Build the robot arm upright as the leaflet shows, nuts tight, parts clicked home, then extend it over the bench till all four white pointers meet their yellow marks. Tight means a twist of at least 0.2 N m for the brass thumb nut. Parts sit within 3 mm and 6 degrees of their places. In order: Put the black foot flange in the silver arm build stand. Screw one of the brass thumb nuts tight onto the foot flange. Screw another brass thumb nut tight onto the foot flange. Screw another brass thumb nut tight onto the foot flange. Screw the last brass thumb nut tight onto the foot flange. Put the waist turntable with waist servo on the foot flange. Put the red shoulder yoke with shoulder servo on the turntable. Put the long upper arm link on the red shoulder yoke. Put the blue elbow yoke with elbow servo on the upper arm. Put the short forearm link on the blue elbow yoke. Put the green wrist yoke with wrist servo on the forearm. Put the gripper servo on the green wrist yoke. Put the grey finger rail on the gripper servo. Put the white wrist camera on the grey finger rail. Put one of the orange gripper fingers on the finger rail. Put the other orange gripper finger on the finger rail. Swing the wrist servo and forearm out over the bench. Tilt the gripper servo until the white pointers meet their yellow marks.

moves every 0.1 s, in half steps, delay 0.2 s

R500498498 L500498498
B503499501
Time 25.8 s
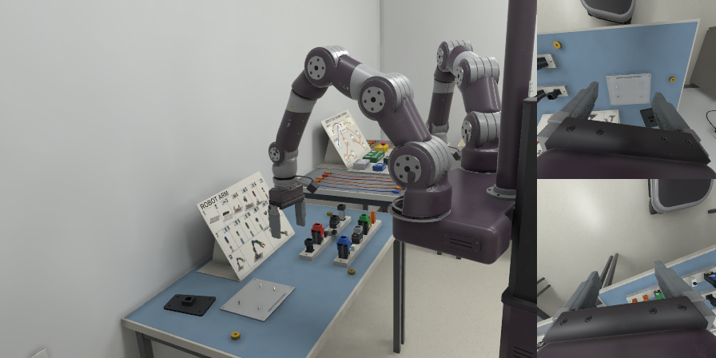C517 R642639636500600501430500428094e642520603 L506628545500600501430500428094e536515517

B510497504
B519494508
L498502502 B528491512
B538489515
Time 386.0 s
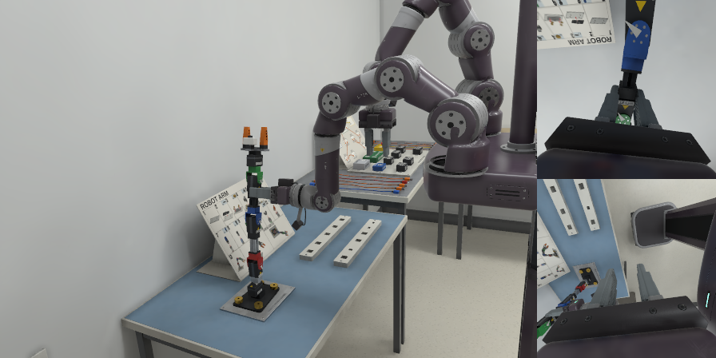C517 R574584566500600500587500450037e620474570 L482604568412500547455471416029e545537532

L529516533465512519500
L532518528467516519500
L535518524469518518500
L536520517469520518500
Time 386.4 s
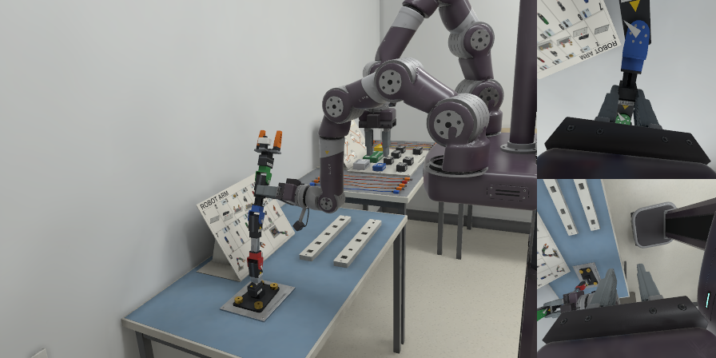C517 R574584566500600500587500450037e620474570 L486607575414499551458446427029e548541537

L537520513471522518500
L538522509473522519500
L540522505475522519500
L539524503476522521500
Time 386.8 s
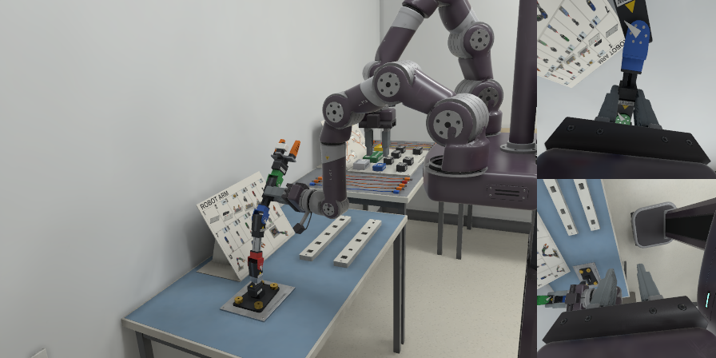C517 R574584566500600500587500450037e620474570 L493611580422499562458426447029e547544536

L538524499476522523500
L538526497476520523500
L536526495478518523500
L533528494478518525500
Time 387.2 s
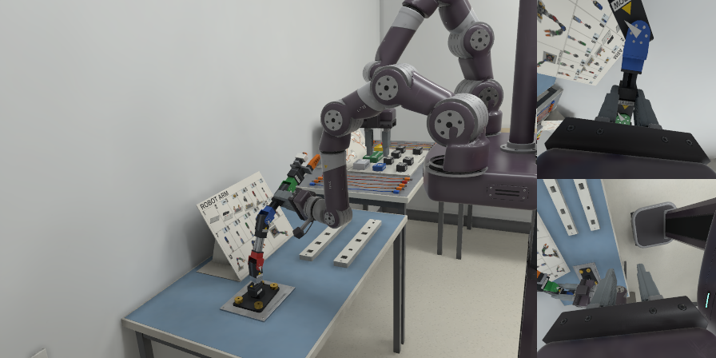C517 R575584566500600500587500450037e620474570 L501616581433499574465412467029e545549533

L533530494479516527500
L529532494479514529500
L524530495479510529500
L516524497484504521500
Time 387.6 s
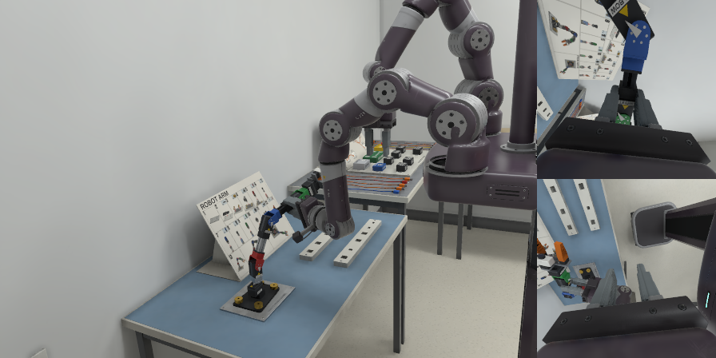C517 R575584566500600500587500450037e620474570 L507622580444499583479403485029e544555529

L510516500489502514500
L508510498493500507500
hold
hold
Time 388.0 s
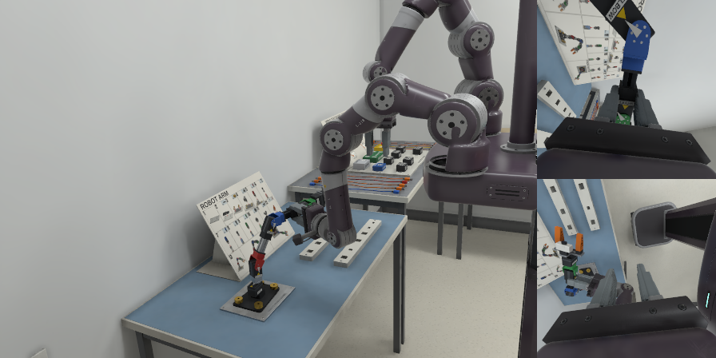C517 R575584566500600500587500450037e620474570 L510627580448499586495400496029e544560528

hold
L502500498498498500540
L502500498498498500540
L502498498498500500537
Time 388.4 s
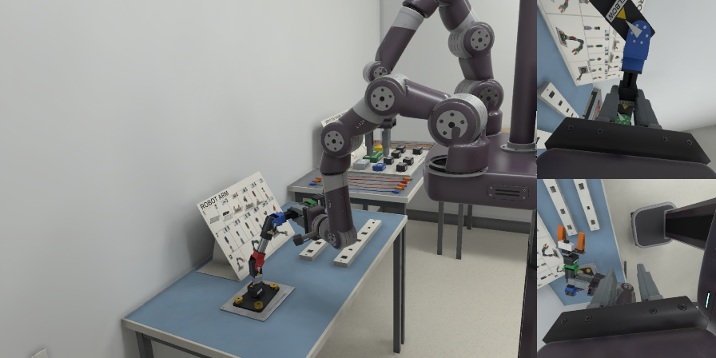C517 R575584566500600500587500450037e620474570 L511628580449499586496400497029e544560528

hold
hold
hold
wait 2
L507498503
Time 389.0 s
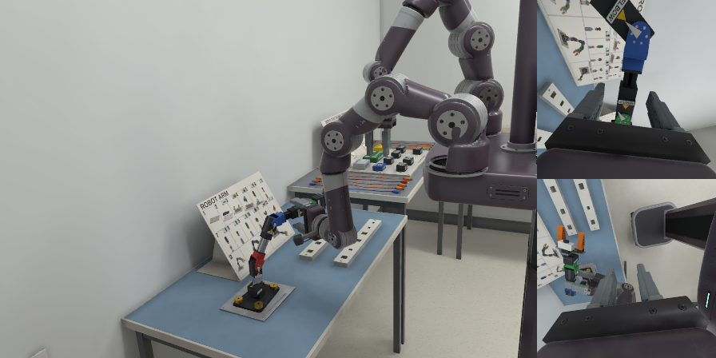C517 R575584566500600500587500450037e620474570 L511628580448500586496400498074e544560528

L516496511
L533496522500498500500
L549496533
L561496539500498500500
L563494541
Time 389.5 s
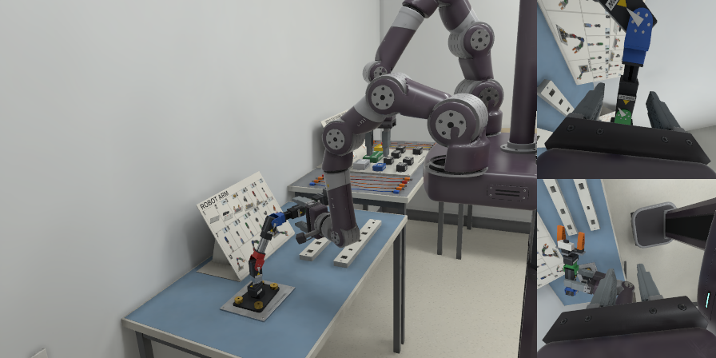C517 R574584566500600500587500450037e620474570 L514627582448500585496400498074e546560531

L556496536500498500500
L539496525
L523496516
hold
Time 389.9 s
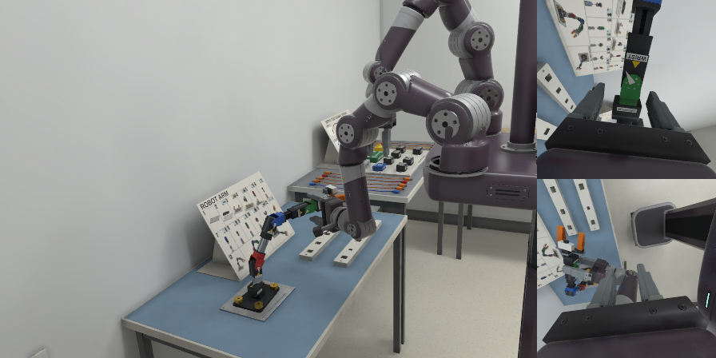C517 R575584566500600500587500450037e620474570 L526627591447501585496400498074e557559542

hold
hold
hold
L504498499
